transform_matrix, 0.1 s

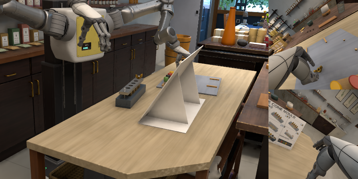R 561 -450 1144, 0 0 -100, 100 0 0, 104, tips 9 -10 133, 25 112 135, 6 113 135, -11 113 131. L 532 354 898, 0 0 -100, -88 -48 0, 16, tips 15 -28 134, 17 -73 136, 7 -47 80, -11 -44 71. Base. Camera 1300 -1254 1337, -54 78 -31, 81 58 4
right matrix: -0.004 1.000 -0.002 0.561 1.000 0.004 0.000 -0.450 0.000 -0.002 -1.000 1.144; gripper: 0.104; thumb: 0.009 -0.010 0.133; index: 0.025 0.112 0.135; middle: 0.006 0.113 0.135; ring: -0.011 0.113 0.131
left matrix: 0.480 -0.877 -0.001 0.532 -0.877 -0.480 -0.002 0.354 0.001 0.002 -1.000 0.898; gripper: 0.016; thumb: 0.015 -0.028 0.134; index: 0.017 -0.073 0.136; middle: 0.007 -0.047 0.080; ring: -0.011 -0.044 0.071
base: 0.000 0.000 0.000

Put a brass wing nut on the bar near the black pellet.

right middle: 0.007 0.113 0.135
left matrix: 0.484 -0.875 -0.002 0.534 -0.875 -0.484 -0.002 0.354 0.000 0.002 -1.000 0.895; index: 0.016 -0.073 0.136; middle: 0.006 -0.047 0.080
